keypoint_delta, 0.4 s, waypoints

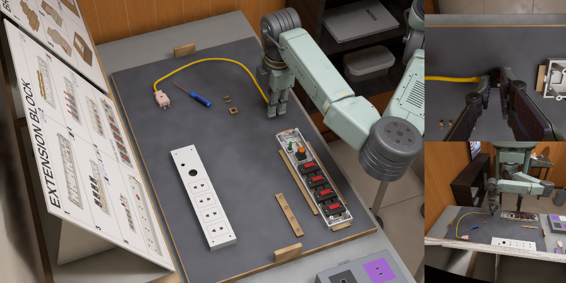R 128 1074 1024, 0 100 0, 33 0 -94, 13. Base. Camera 1124, -2 76 65, 100 2 0

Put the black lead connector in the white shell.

R507451479504501489496501513 B500500500
